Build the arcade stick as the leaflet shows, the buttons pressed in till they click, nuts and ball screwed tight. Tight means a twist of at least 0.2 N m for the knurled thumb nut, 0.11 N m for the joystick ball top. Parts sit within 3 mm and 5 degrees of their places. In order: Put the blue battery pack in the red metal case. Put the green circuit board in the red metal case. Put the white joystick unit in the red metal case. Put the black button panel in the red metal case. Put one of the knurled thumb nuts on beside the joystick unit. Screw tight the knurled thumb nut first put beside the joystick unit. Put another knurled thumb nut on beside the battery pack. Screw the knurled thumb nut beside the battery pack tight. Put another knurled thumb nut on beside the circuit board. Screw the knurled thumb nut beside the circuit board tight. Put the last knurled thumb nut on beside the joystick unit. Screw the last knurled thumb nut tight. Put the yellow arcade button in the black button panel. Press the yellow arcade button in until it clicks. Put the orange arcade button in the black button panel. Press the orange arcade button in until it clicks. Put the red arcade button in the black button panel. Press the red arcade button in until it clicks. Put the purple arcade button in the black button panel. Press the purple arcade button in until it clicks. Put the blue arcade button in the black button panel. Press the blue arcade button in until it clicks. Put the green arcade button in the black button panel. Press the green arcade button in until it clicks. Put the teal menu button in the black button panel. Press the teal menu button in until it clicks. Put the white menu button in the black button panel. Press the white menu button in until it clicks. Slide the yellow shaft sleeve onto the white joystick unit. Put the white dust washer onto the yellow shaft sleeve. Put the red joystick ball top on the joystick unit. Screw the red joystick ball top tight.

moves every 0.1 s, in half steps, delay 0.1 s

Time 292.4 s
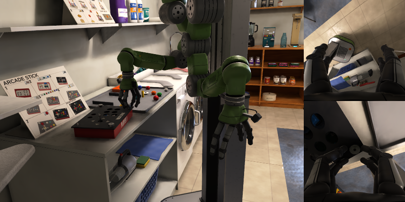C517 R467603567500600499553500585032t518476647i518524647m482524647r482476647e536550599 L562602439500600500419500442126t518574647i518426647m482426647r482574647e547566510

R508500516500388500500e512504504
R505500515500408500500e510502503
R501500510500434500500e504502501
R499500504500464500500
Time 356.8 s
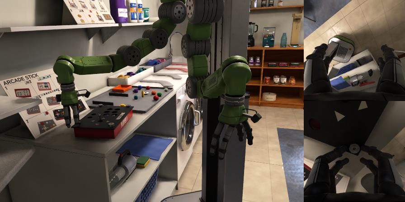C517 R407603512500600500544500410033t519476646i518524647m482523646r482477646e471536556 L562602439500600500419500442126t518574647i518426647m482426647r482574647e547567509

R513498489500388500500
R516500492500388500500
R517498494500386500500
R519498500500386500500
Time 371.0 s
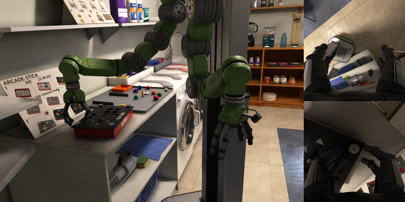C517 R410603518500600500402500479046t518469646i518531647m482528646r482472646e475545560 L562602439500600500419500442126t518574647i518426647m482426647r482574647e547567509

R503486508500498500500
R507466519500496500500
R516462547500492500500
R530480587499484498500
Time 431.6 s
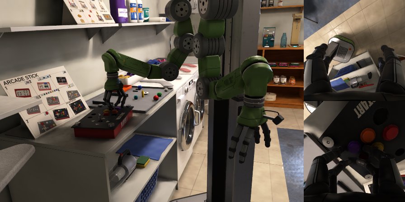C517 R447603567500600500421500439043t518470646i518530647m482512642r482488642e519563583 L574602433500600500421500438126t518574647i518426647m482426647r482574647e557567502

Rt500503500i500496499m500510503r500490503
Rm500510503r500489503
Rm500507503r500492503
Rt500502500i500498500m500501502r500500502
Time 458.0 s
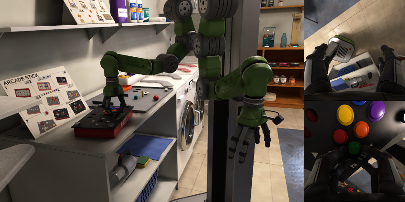C517 R450604538500600500588500547030t518477647i518523646m482507642r482493642e517552577 L574602433500600500421500438126t518574647i518426647m482426647r482574647e557567502

Rt500499500i500502500m500502500r500498500
Rt500498499i500503500m500503500r500497500
Rt500498499i500503500m500503500r500497500
Rt500496500i500505501m500504501r500496501
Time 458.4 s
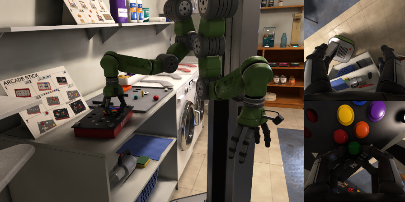C517 R450604538500600500588500547034t518475646i518524646m482510642r482490642e517552577 L574602433500600500421500438126t518574647i518426647m482426647r482574647e557568502

Rt500498500i500506501r500497500
Rt500500501i500506501
Rt500502500i500506501
R503496501i500506501
R505488502i500505501
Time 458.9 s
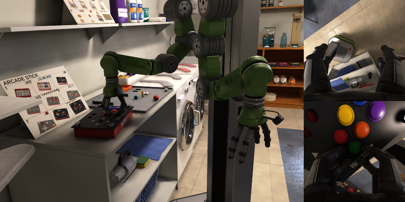C517 R450604538500600500588500547038t518474646i518528646m482512643r482487642e517551577 L574602433500600500421500438126t518574647i518426647m482426647r482574647e557568502

R503486501t500501500i500502501m500502500r500498501
Ri500496500m500509502r500491503
Rt500500501i500495499m500511502r500489503
R501498502m500510503r500491503
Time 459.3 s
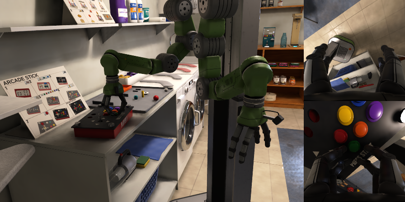C517 R451602538500600500588500547039t518475646i518530647m482517644r482482644e517551577 L574602433500600500421500438126t518574647i518426647m482426647r482574647e557568502

Rt500499500i500498500m500506502r500494502
hold
Rt500504499i500498500m500498500r500502500
R503500501t500505500i500495500m500495500r500505500
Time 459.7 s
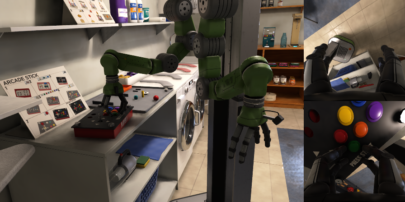C517 R451602538500600500588500547036t518475646i518526647m482524646r482475647e517551577 L574602433500600500421500438126t518574647i518426647m482426647r482574647e557568502

Rt500505500i500495500
R501502502t500504500i500495500m500496500r500505500
R501502502t500504500i500495500m500497500
R501506502t500502499i500496499m500497499r500503499
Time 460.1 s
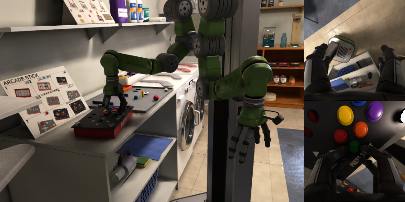C517 R451602539500600500588500547024t518481646i518520647m482519646r482481646e517551577 L574602433500600500421500438126t518574647i518426647m482426647r482574647e557568502

R502508499t500509497i500487496m500487496r500513496
R503510501t500505498i500493497m500492497r500508497
R503512501i500493498m500495499
R503514501t500504499
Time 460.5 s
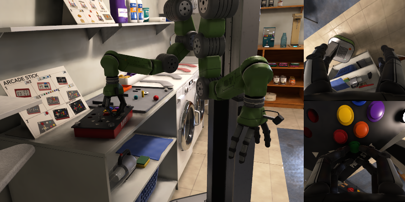C517 R451603538499600500588501547020t518483645i518519646m482510644r482490643e517552577 L574602433500600500421500438126t518574647i518426647m482426647r482574647e557567502

hold
R503502501i500492498m500499499r500501500
R503494501t500506499i500491498m500498499r500502500
R503494501499500498500t500507498i500491497m500498499
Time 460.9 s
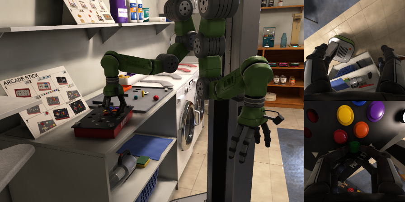C517 R451603538500600500588500547018t518483646i518517646m482509643r482491643e517551577 L574602433500600500421500438126t518574647i518426647m482426647r482574647e557568502

Rt500508498i500490497m500497500r500503500
Rt500505499i500494499m500500501r500500501
Ri500495499
R503496503t500503499i500497500
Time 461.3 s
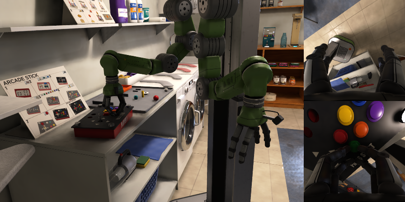C517 R451602538500600500588500547016t518483646i518515645m482508644r482492644e516551577 L574602433500600500421500438126t518574647i518426647m482426647r482574647e557568502

R503482514500502500500t500502500i500499500
R502470531500508500500t500500499i500502500m500500499r500500499
R501478565500518500500t500495500i500506500m500507500r500493500
R501494599500528500500t500489501i500512501m500514502r500485502
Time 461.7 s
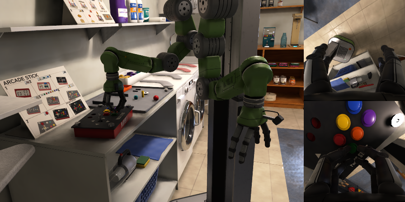C517 R451598546500600500591500541017t518483646i518516645m482510643r482490644e519550580 L574602433500600500421500438126t518574647i518426647m482426647r482574647e557568502

R500504616500532500500t500490501i500512501m500516503r500483503
R498506621500532500500t500493500i500508501m500512502
R491504622502532499500t500497500m500507501
R487504621502534499500r500497500
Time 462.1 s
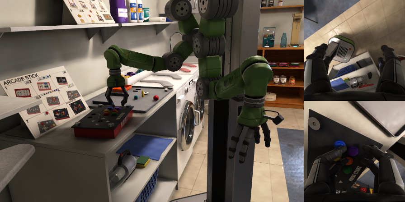C517 R450599571500600499598500518038t518473646i518527646m482525646r482474647e524551585 L574602433500600500421500438126t518574647i518426647m482426647r482574647e557567502

R489504622502534499500
R496506624502534499500m500501500
R507504623503532501500
R517504621503532501500
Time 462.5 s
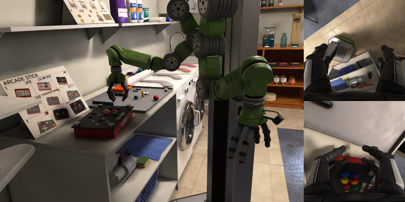C517 R449600597500600499600500493038t518473647i518527646m482527646r482473646e524551588 L574602433500600500421500438126t518574647i518426647m482426647r482574647e557567502

R527504620502532499500
R534504617504532499500
R542504615504532499500
R549504610502532499500
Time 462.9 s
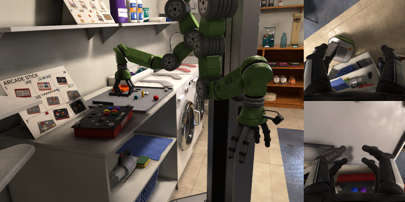C517 R456601623500600499595500469039t518473647i518527646m482527646r482473646e525551591 L574602433500600500421500438126t518574647i518426647m482426647r482574647e557567502

R547504604502530499500
R540504598502528499500
R529502577502522499500
R519500555502516499500
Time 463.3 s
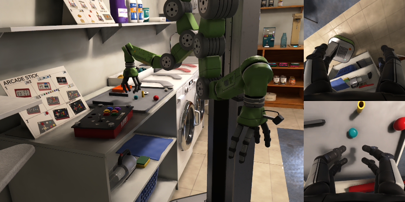C517 R465602643500600499587499451039t518473647i518527646m482527646r482473646e523551595 L574602433500600500421500438126t518574647i518426647m482426647r482574647e557567502

R508500529
hold
hold
hold
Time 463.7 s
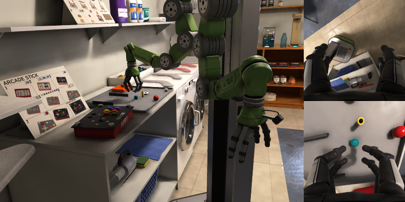C517 R465602646500600499585500448039t518473647i518527646m482527646r482473646e522551597 L574602433500600500421500438126t518574647i518426647m482426647r482574647e557568502

hold
hold
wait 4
R501516497502502499500
R503536497
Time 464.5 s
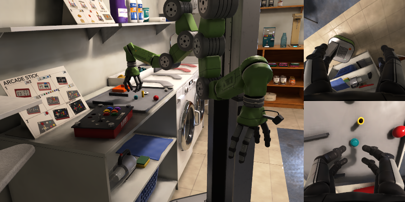C517 R465604646500600500585500447039t518473647i518527646m482527646r482473646e523552596 L574602433500600500421500438126t518574647i518426647m482426647r482574647e557567502

R502544499
R502542499
R502536499
R502526499
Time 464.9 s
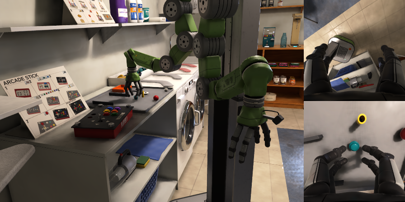C517 R466613646501600500585499447039t518473647i518527646m482527646r482473646e523555596 L574602433500600500421500438126t518574647i518426647m482426647r482574647e557567502

R502514499
hold
hold
hold
hold
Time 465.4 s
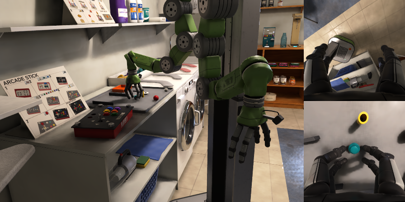C517 R466615646500600500585500447039t518473647i518527646m482527646r482473646e523556596 L574602433500600500421500438126t518574647i518426647m482426647r482574647e557568502

Rt500506500i500495500m500495500r500505500
Rt500511500i500489500m500489500r500511500
Rt500512500i500488500m500488500r500512500
Rt500502499i500497499m500497499r500502499
Rt500505497i500492496m500495497r500505497
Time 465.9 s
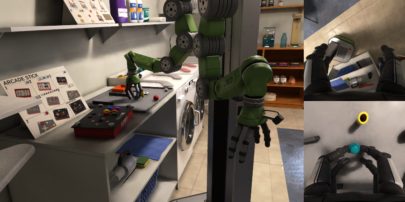C517 R466614646500600500585500447025t518481648i518521648m482517647r482483646e523556596 L574602433500600500421500438126t518574647i518426647m482426647r482574647e557567502

Rt500509496i500486494m500491496r500509496
Rt500511495i500484494m500489495r500512495
Rt500512496i500484495m500490497r500510497
R498486494t500512496
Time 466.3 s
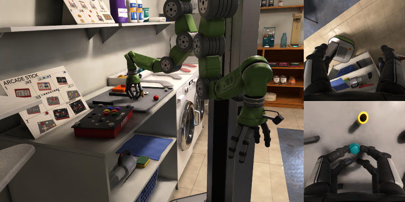C517 R466615646500600500585500447023t518481646i518520646m482508642r482492642e523556596 L574602433500600500421500438126t518574647i518426647m482426647r482574647e557568502

R495466487i500483495m500497500
R484460461
R466468425
R454478397
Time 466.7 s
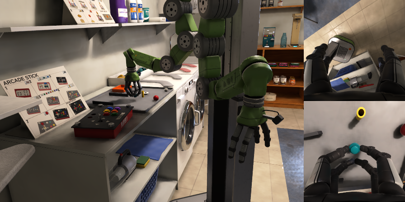C517 R463608640500600501585500447023t518481646i518520646m482507642r482493642e524554593 L574602433500600500421500438126t518574647i518426647m482426647r482574647e557568502

R449482389e500494483
R448482387e494494487
R449482389e486496490
R448482387e478496491
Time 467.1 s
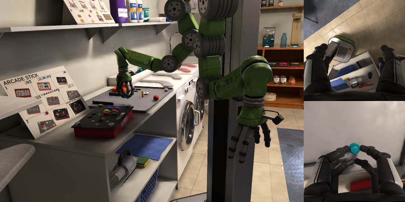C517 R452604616501600501585500447023t518481646i518520646m482507642r482493642e523553590 L574602433500600500421500438126t518574647i518426647m482426647r482574647e557567502

R446482387
R448482387
R447480385
R448480387
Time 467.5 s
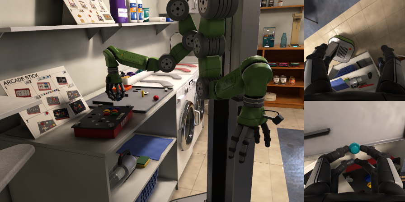C517 R439600588501600501585500447023t518481646i518520646m482507642r482493642e514552587 L574602433500600500421500438126t518574647i518426647m482426647r482574647e557567502

R448480387
R448482387
R448480387
R449484391
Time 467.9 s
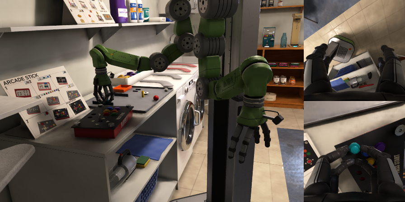C517 R429597567501600501585500447023t518481646i518520646m482507642r482493642e501549579 L574602433500600500421500438126t518574647i518426647m482426647r482574647e557567502

R451490396497500503500
R462504416
R477522447
R489526474
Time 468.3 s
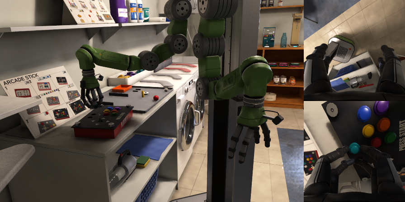C517 R420597546501600501585500447023t518481646i518520646m482507642r482493642e491546571 L574602433500600500421500438126t518574647i518426647m482426647r482574647e557567502

R495514493
hold
hold
hold
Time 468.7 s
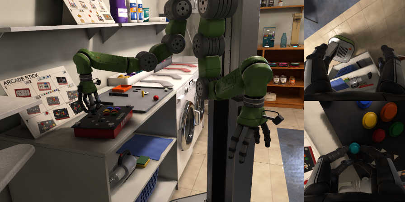C517 R419600544500600500585500447023t518481646i518520646m482507642r482493642e491547571 L574602433500600500421500438126t518574647i518426647m482426647r482574647e557567502

hold
R501500502
R503504503
R503506503
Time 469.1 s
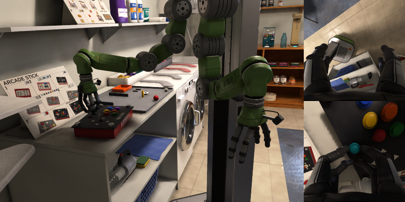C517 R419600544500600500585500447023t518481646i518520646m482507642r482493642e491547571 L574602433500600500421500438126t518574647i518426647m482426647r482574647e557567502

R503506503
R501506502i500482493
R501508502
R501508502
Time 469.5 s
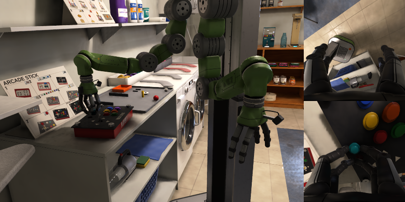C517 R419602545500600500585500447023t518481646i518520646m482507642r482493642e491548571 L574602433500600500421500438126t518574647i518426647m482426647r482574647e557567502

R503508501
R503506501
hold
hold
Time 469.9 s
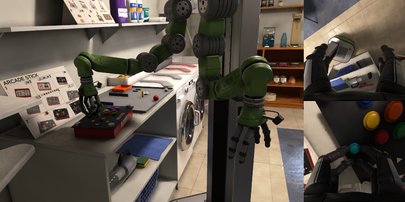C517 R419604545500600500585500447023t518481646i518520646m482507642r482493642e491548571 L574602433500600500421500438126t518574647i518426647m482426647r482574647e557567502

hold
hold
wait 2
R501496504
hold
